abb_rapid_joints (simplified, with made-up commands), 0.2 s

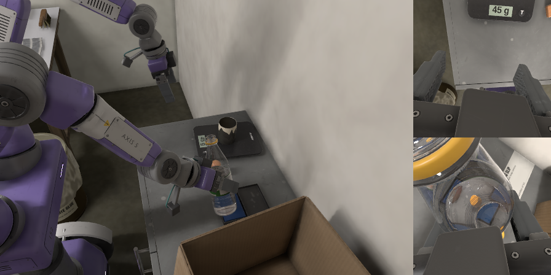R joints -29 40 -32 112 -39 -15 -4, 590 -104 134, 69 20 -70, 59 -71 38, 65. L joints 6 19 5 101 -26 47 3, 501 234 214, 25 -4 -97, -16 -99 0, 94. Torso joints 194. Camera 440 -600 778, 15 72 -68, 98 -20 1
T_ROB_R: MoveAbsJ [-28.7,40.3,-31.5,111.8,-38.6,-14.6,-3.8], v10, fine, tool0;
T_ROB_R: g_MoveTo 65.2;
T_ROB_L: MoveAbsJ [5.9,19.5,5.3,101.3,-26.2,46.7,3.0], v10, fine, tool0;
T_ROB_L: g_MoveTo 93.9;
Set_torso [194.5];

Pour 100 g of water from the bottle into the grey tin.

T_ROB_R: MoveAbsJ [-33.0,46.4,-33.7,103.3,-37.8,-9.6,-6.4], v300, fine, tool0;
T_ROB_R: g_MoveTo 63.8;
